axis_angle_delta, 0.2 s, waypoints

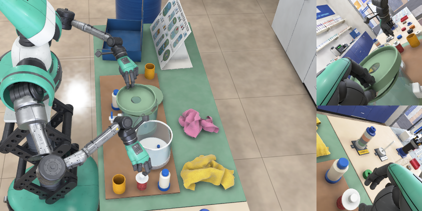R 444 -346 161, 0 -1 -100, 57 -82 1, 37, tips 15 21 124, 23 73 126, 6 72 125, -10 40 66, -21 39 60. L 414 89 213, 18 -38 -91, -38 82 -42, 0, tips 15 -38 123, 25 -52 125, 6 -55 125, -10 -43 56, -22 -42 51. Base. Camera 347 -1291 1536, 11 68 -72, 99 -10 5

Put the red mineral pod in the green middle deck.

right position: 0.0 0.0 0.0; thumb: 0.0 0.0 0.0; index: 0.0 0.0 0.0; middle: 0.0 0.0 0.0; ring: 0.0 0.1 -0.1; little: 0.0 0.1 0.0
left position: 0.0 0.0 0.1; rotation: -0.88 -0.47 0.09 0.2; gripper: 0.1; thumb: 0.8 -3.8 -2.2; index: -0.6 1.9 -1.0; middle: -0.2 2.1 -1.4; ring: 0.0 0.0 0.0; little: 0.0 0.0 0.0
base: 0.0 0.0 0.0
